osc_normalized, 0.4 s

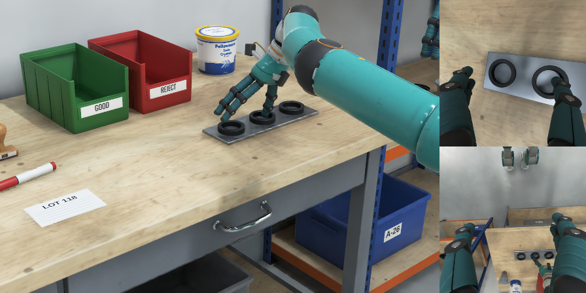R 364 -75 255, 0 0 -100, 0 100 0, 126, tips 0 -75 146, 12 74 147, -12 74 147. L 730 115 45, 36 30 -88, 12 -96 -27, 126, tips 0 76 145, 12 -74 147, -12 -74 147. Camera -365 1110 659, 69 -58 -43, -64 -77 1

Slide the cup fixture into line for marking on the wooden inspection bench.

[0.000, 0.000, 0.000, 0.000, 0.000, 0.000, -1.00, 0.000, 0.000, 0.000, 0.000, 0.000, 0.000, 0.000, 0.000, 0.000, 0.013, -0.047, 0.000, 0.008, -0.023, 0.004, -1.00, 0.000, 0.000, 0.000, 0.000, 0.000, 0.000, 0.000, 0.000, 0.000]
